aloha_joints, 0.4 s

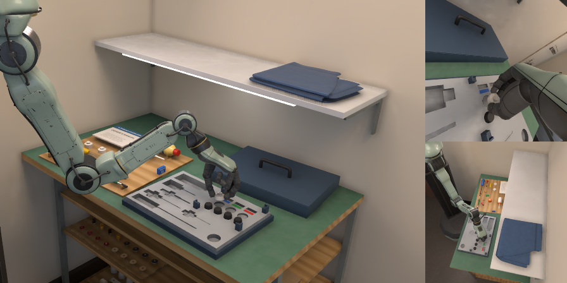R joints -8 17 107 -14 -89 6, 654 47 875, -1 -13 -99, 100 -8 0, 25, tips 20 33 148, 30 77 150, 8 78 150, -14 52 67. Torso joints 611. Base. Camera 467 -1253 1625, 11 91 -40, 99 -9 6
[-0.148, 0.291, 1.872, -0.238, -1.548, 0.110, 0.22, 0.020, 0.033, 0.148, 0.030, 0.077, 0.150, 0.008, 0.078, 0.150, -0.014, 0.052, 0.067, 0.611, 0.000, 0.000, 0.000]

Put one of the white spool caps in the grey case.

[-0.151, 0.277, 1.858, -0.244, -1.513, 0.117, 0.09, 0.021, 0.043, 0.146, 0.030, 0.074, 0.149, 0.008, 0.073, 0.148, -0.014, 0.052, 0.067, 0.611, 0.000, 0.000, 0.000]
